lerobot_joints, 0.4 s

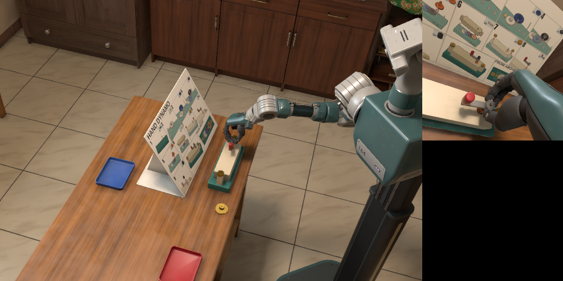R joints -35 24 37 122 18 -70 42, 289 -475 116, 6 5 -100, 60 -80 0, 10, tips 15 35 124, 24 60 125, 7 58 125, -10 43 55, -22 42 51. Torso joints 805. Base. Camera 983 747 1481, -31 -64 -70, -92 39 6
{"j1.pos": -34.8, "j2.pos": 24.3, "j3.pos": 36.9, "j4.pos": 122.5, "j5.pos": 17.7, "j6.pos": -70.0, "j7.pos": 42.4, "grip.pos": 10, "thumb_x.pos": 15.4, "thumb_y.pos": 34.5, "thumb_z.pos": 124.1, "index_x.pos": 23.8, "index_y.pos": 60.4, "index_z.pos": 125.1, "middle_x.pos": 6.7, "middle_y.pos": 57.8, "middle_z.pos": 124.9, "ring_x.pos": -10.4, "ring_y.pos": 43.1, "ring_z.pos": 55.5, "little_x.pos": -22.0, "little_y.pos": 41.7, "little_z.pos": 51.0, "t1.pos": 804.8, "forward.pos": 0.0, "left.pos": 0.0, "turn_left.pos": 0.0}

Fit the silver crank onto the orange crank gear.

{"j1.pos": -34.7, "j2.pos": 23.7, "j3.pos": 36.2, "j4.pos": 121.4, "j5.pos": 16.9, "j6.pos": -68.6, "j7.pos": 42.2, "grip.pos": 0, "thumb_x.pos": 16.0, "thumb_y.pos": 42.6, "thumb_z.pos": 122.0, "index_x.pos": 22.7, "index_y.pos": 55.1, "index_z.pos": 123.4, "middle_x.pos": 6.4, "middle_y.pos": 53.2, "middle_z.pos": 122.9, "ring_x.pos": -10.6, "ring_y.pos": 43.5, "ring_z.pos": 55.3, "little_x.pos": -21.6, "little_y.pos": 41.7, "little_z.pos": 50.9, "t1.pos": 804.8, "forward.pos": 0.0, "left.pos": 0.0, "turn_left.pos": 0.0}
